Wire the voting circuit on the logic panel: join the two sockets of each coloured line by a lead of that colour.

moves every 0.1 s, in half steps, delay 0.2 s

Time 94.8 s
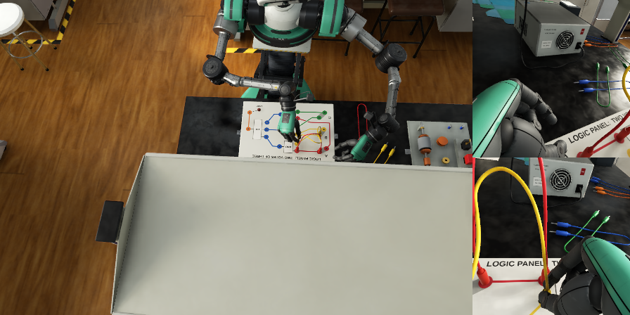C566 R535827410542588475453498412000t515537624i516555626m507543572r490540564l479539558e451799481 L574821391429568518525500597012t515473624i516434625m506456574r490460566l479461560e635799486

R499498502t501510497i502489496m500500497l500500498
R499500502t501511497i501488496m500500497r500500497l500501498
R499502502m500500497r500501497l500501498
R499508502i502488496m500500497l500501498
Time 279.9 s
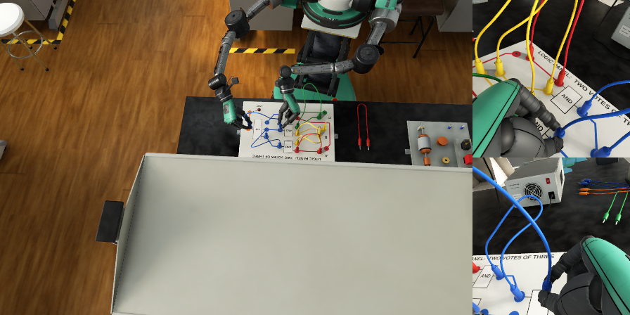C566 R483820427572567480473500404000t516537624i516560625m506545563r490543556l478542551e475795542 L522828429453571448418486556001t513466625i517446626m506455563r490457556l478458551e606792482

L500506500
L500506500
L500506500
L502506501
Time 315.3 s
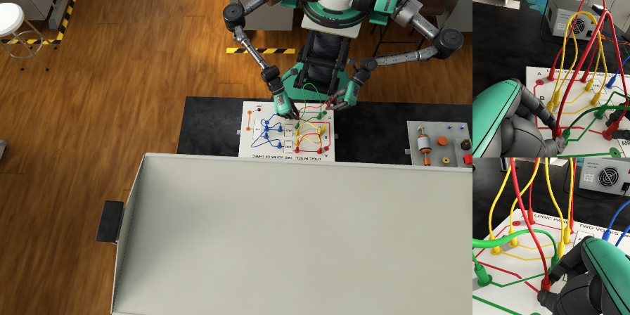C566 R536832442556582490492493401000t517537623i516558626m507545563r490543556l478542551e471789545 L573821446426567493491501600002t515467624i516445626m506455563r490457556l478458551e688791494

hold
hold
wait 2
R500508500
R499500502t501525489i505473487
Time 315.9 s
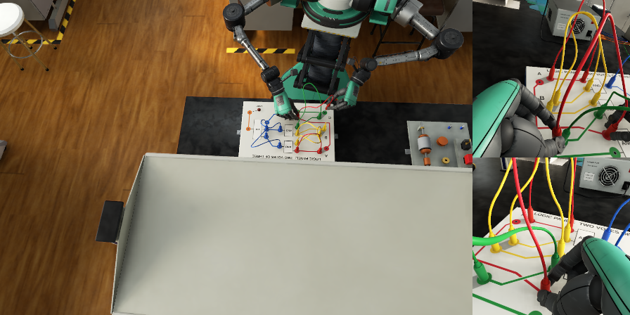C566 R536833442556582490492493401000t517537624i516558626m507545563r490543556l478542551e471789545 L573821446426567493491501600002t515467624i516445626m506455563r490457556l478458551e688791494

R500498500t500509497i501490497
Rt500499500i500501500
Rt501499500
Rt501499500i500502500
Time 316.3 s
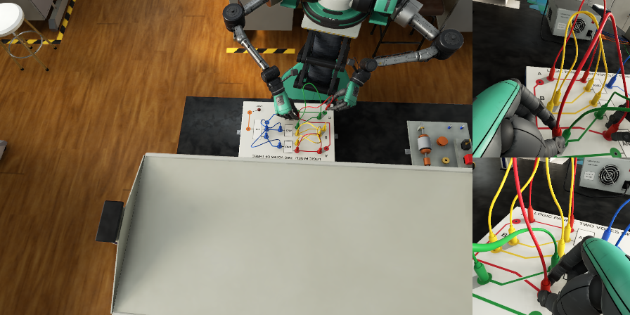C566 R536833442555583491493494400000t517536624i516558626m507545563r490543556l478542551e471789545 L573821445426567493491500600002t515467624i516445626m506455563r490457556l478458551e688791494

Rt501498500i500502500
Rt500495499i500505499m500500502r500499501l500499501
Rt498493500i499506499r500497503l500500503
Rt498495500i499504499m500499507r500498506l500499504
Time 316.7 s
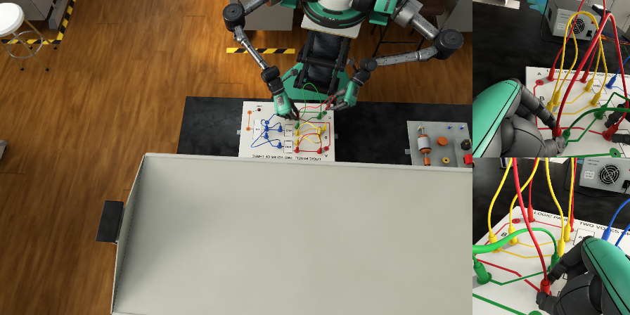C566 R536833442555583491492494400005t518534624i516561626m507545563r490543556l478542551e471789545 L573821445426567493491501600002t515467624i516445626m506455563r490457556l478458551e688791494

Rm500497506r500499504
R497498500m499499506r500500503l501497504 L501500498
R489492501m499500505r500500502l501498503 L506496489500506497500
R476484504r500500502l501499503 L513492477498516493500t503483494i503516494
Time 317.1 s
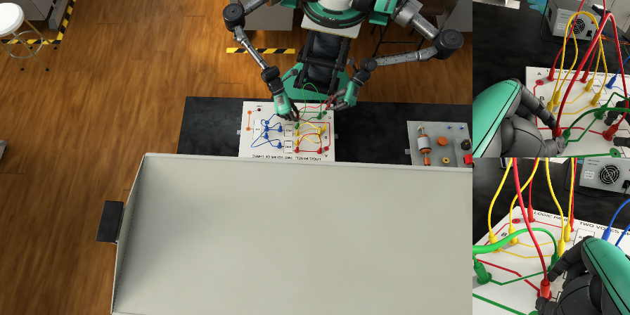C566 R536833442555583491493494400012t516528624i515566625m507543569r490540561l478541555e471789545 L573821445426567493491501600002t515467624i516445626m506455563r490457556l478458551e688791494

R467474507500502500500r500500502 L519486459499528489500
R460464509500506497500r500500502 L525484443498536486500
R459450511501514493500r500500502l500500501 L522478423496538486500
R459442511499522489500m500500501 L518478410494540485500
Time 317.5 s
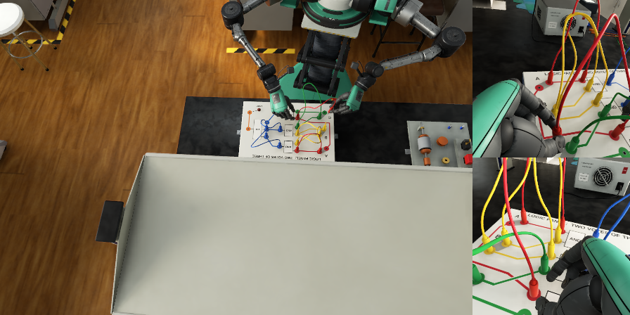C566 R531829443555583490491494401012t516528624i515566625m506543573r490540564l479539559e470788548 L576820439431572503505501600001t516466624i517444626m506455563r490457556l478458551e689789495

R458438508498528486500e483476535 L502482394495538483500
R459442501500532484500 L485486384497536485500
R465456493500534484500 L471492385497530488500
R472472483498534483500 L465500399497526490500e385498445
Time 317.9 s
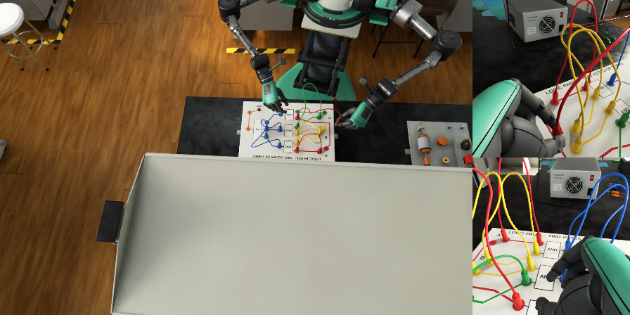C566 R522816445560578479474494404012t516528624i515566625m506543574r490540566l479539560e466784555 L578816420442579519533501594001t516466624i517444626m506455563r490457556l478458551e682786489

R482482481497534485500 L465518434496518492500
R488490480497532485500 L468534467497510495500
R494496485497526488500 L475544493
R497500490499518492500 L482536504
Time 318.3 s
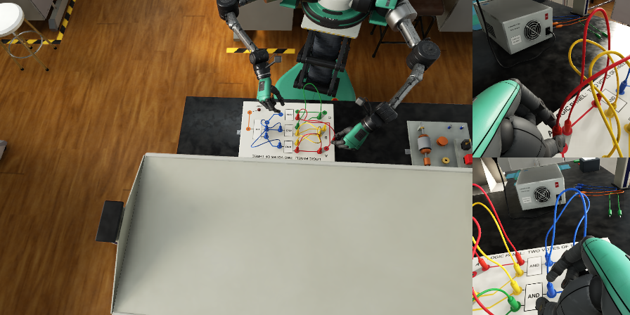C566 R517810441561570463451497413012t516528624i515566625m506543574r490540566l479539560e465783557 L572818402451583528548499587001t516466624i517444626m506455563r490457556l478458551e660786477

R499500494 L489522507
R500500497500502497500 Lt501485495i502518493
hold
hold
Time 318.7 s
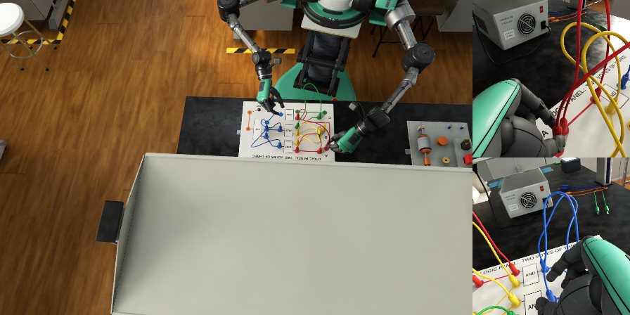C566 R516810438561567456442500419012t516528624i515566625m506543574r490540566l479539560e465784556 L569824403452583528549500587001t516466624i517444626m506455563r490457556l478458551e656789476

hold
hold
L502504501497500500500
L502506501496500499500
L503508502496500499500
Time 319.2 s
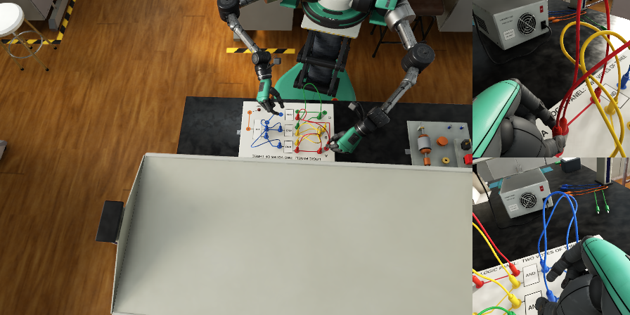C566 R516810438561566456442500419012t516528624i515566625m506543574r490540566l479539560e465784556 L569824402452583527549500587001t516466624i516444626m506455563r490457556l478458551e656789476

L502508501496500499500
L502508501496500499500
L500508503
L500508503498500499500
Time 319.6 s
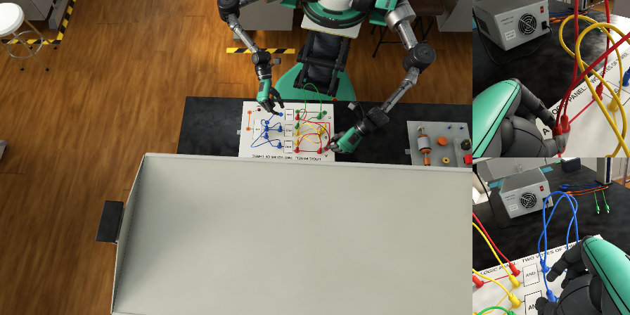C566 R516810438561566456442500419012t516528624i515566625m506543574r490540566l479539560e465784556 L569826403452584524549502587001t516466624i516444626m506455563r490457556l478458551e657790477

L502506501
L500506500
L500506500
L499506502
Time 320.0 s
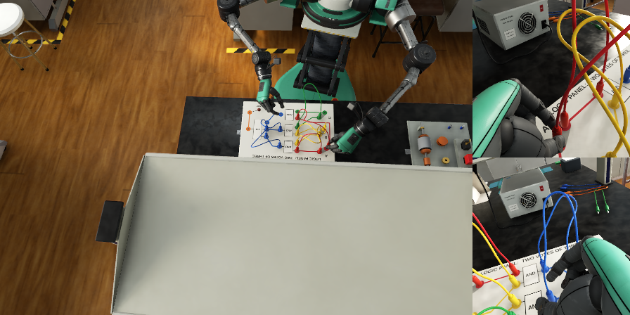C566 R516810438561566456442500419012t516528624i515566625m506543574r490540566l479539560e465784556 L569828403453585523549503587001t516466624i516444626m506455563r490457556l478458551e658790477

L500508500
L500510500
L502512501
L500500500500500500500
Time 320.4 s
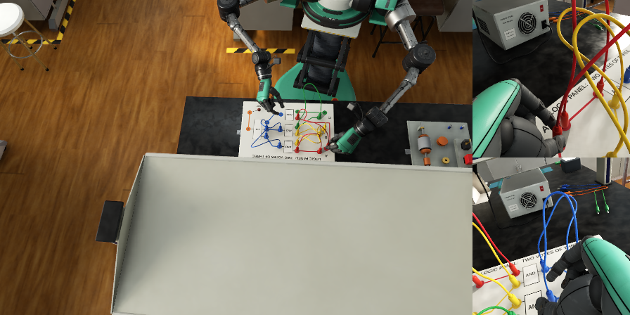C566 R516810439561566456442500419012t516528624i515566625m506543574r490540566l479539560e465784556 L569828403452585523549504587001t517466624i516444626m506455563r490457556l478458551e658791477

Lt499485495
hold
hold
hold
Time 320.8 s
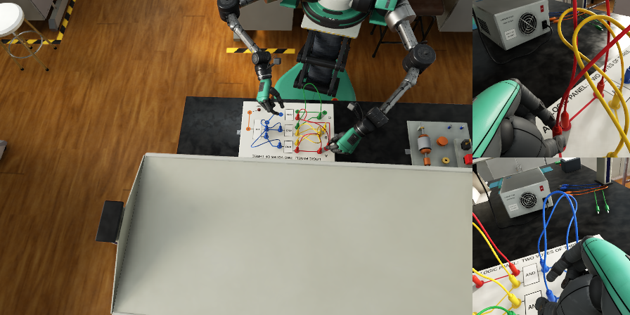C566 R516810438561566456442500419012t516528624i515566625m506543574r490540566l479539560e465785556 L569828403452585523549504587001t517466624i516444626m506455563r490457556l478458551e658791477

hold
hold
L502498501
L500494503
L499494502
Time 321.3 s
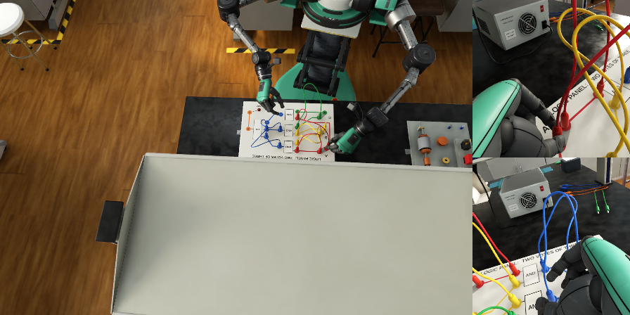C566 R516810438561566456442500419012t516528624i515566625m506543574r490540566l479539560e465784556 L569828403452585523549504587001t516466624i516444626m506455563r490457556l478458551e658791477

L498496503
L498500503
L500504503
L502506501
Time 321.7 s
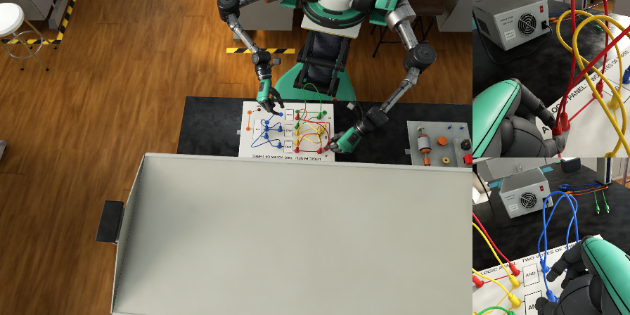C566 R516810438561566456442500419012t516528624i515566625m506543574r490540566l479539560e465784556 L569827403452585523549504587001t516466624i516444626m506455563r490457556l478458551e658791477

L500506500
L500504500
L500506500
L500506500
